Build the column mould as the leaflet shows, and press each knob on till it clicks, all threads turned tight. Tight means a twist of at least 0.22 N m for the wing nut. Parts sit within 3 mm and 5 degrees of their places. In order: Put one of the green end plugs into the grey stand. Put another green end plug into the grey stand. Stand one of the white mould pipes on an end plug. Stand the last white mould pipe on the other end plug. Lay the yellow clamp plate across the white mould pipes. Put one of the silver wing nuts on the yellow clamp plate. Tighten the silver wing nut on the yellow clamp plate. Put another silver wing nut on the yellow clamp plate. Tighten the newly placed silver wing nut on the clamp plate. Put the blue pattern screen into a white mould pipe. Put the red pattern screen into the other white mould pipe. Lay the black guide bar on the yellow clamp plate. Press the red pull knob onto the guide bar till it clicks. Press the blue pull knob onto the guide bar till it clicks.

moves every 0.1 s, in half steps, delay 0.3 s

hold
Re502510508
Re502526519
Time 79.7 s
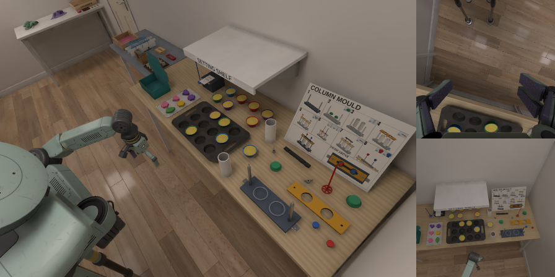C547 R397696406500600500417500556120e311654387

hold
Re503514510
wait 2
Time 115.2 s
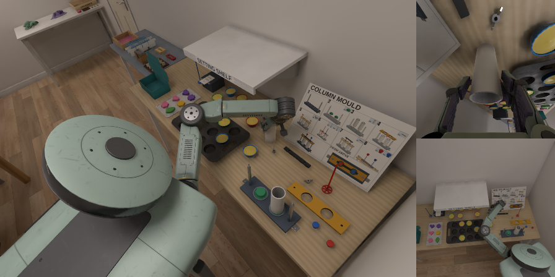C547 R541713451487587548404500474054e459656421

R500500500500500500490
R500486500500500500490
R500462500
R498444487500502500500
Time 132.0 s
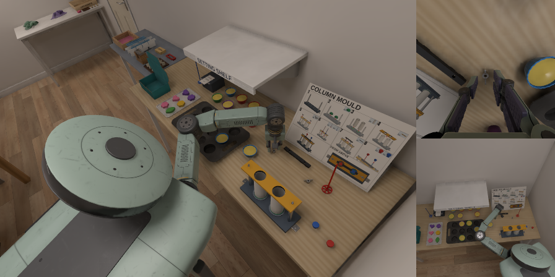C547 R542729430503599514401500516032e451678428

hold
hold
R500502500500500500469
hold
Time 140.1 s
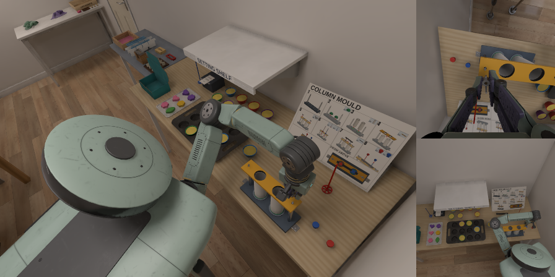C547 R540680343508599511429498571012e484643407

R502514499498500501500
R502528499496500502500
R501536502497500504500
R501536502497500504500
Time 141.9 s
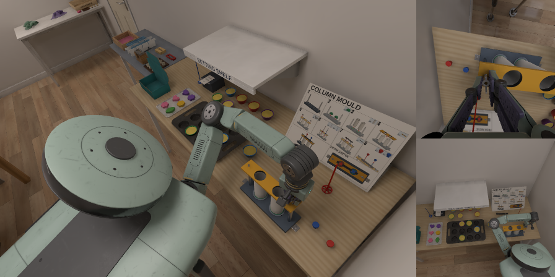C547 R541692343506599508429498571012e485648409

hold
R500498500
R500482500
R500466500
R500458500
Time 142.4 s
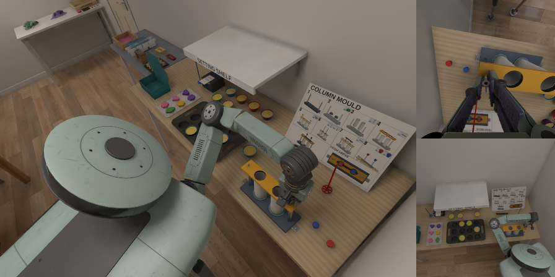C547 R541692343506599508429498571012e485648409

R500458500
R500460500
R500470500
R500484500
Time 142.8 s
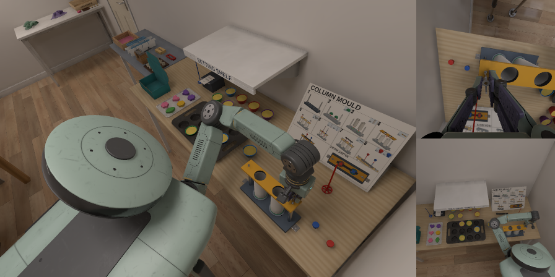C547 R541684343506599508429498571012e484645408

R500494500
hold
hold
hold
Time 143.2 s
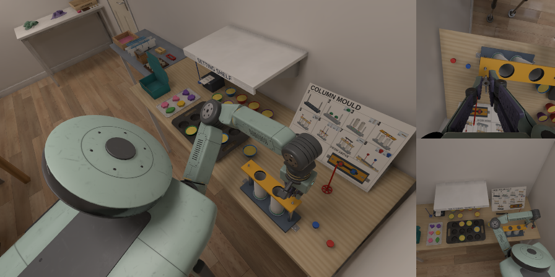C547 R541680343506599508429498571012e484644407

R500520500
R500542500
R500554500
R502550499
R500536500
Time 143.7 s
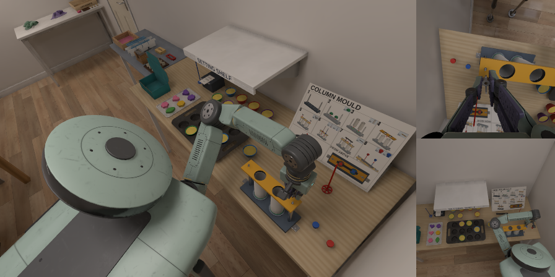C547 R541684343506599509429498571012e485645408

R500522500
R500514500
R500514500
hold
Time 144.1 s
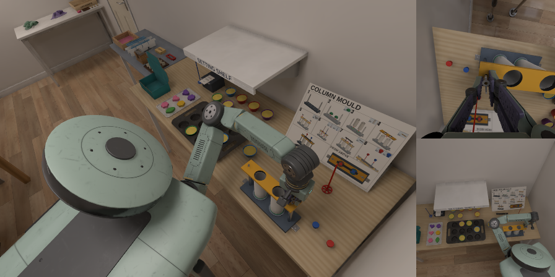C547 R541692343506599508429498571012e485648409

hold
R500504500
R500496500500500500500
R497490499503500496500
R496488497504500494500
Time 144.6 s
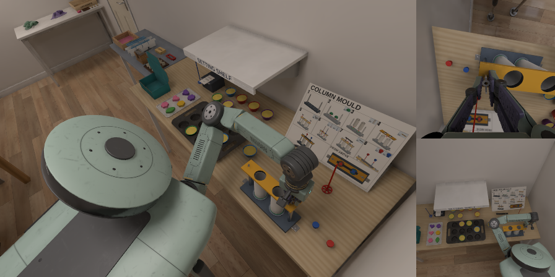C547 R541692343506599508429498571012e485648409

R496492497504500494500
hold
hold
R501506502
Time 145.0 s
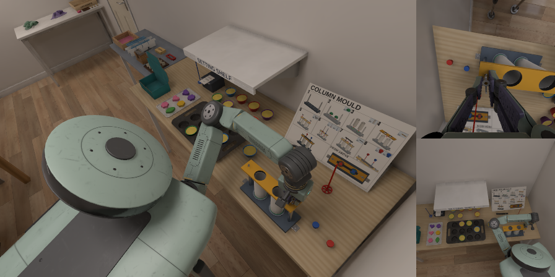C547 R540690342509599511429499571012e484647409

R501510502
R501514502
R500514500
R500516500
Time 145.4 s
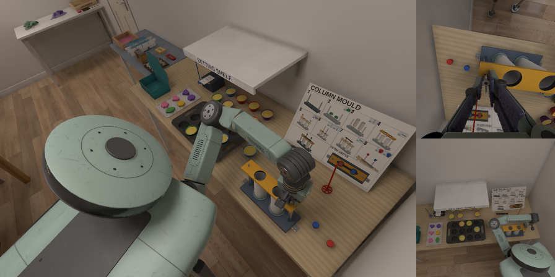C547 R540691343510599511429499570012e484647409

R500520500e510518506
R500522500e512520506
hold
hold
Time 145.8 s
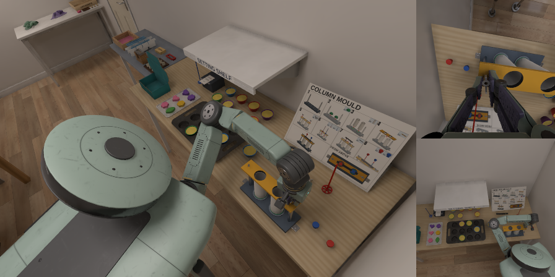C547 R540692343510599511429500570013e485648410

hold
R500506500
R500496500
R499494498
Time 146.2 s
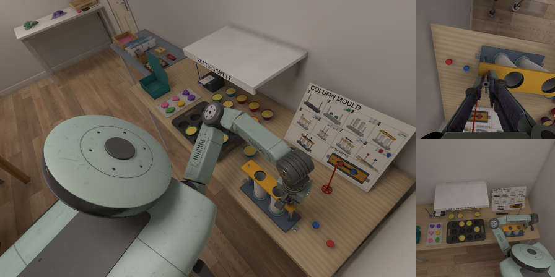C547 R540693343510599511429500570012e485649410

R498492496
R499496498499498498500
hold
R500500500500500500500
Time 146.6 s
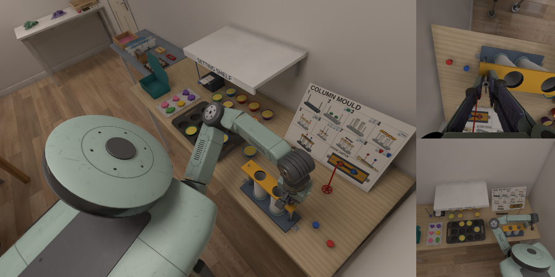C547 R540692342510599511429499570012e485649410

R500500500
hold
R498502501
R498504501
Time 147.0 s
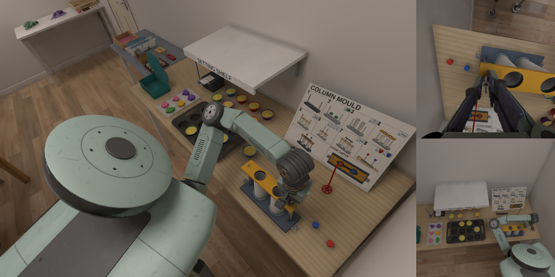C547 R540691342510599510429500570012e485649410

hold
R500504500
R499506498
R500508500
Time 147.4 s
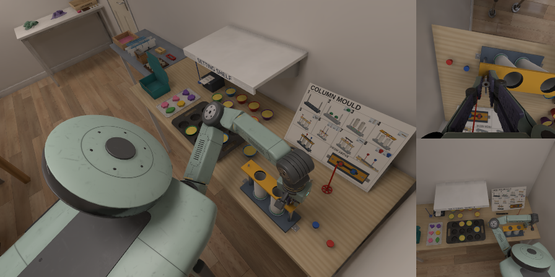C547 R540692342510599511429500570012e485649410

R500508500
R500508500
hold
hold
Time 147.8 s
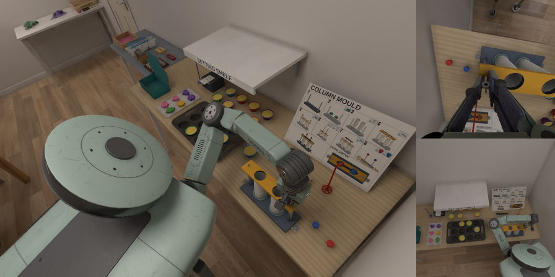C547 R540693342510599511429500570012e485650410

R500502500500500500532
hold
hold
hold
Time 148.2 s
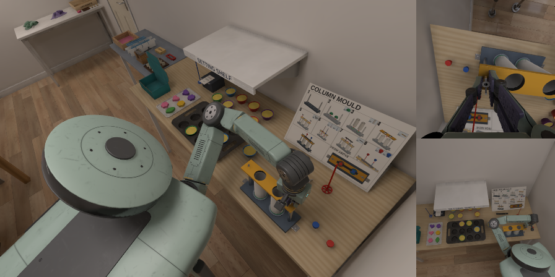C547 R540694342510599511429500570013e485650410

hold
hold
R500500500
hold
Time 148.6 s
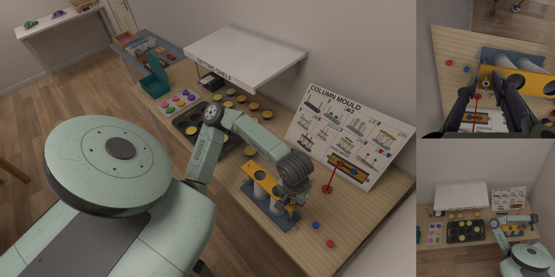C547 R540694342510599510429500570043e485650410

R500498500
hold
R501498502
R500498500
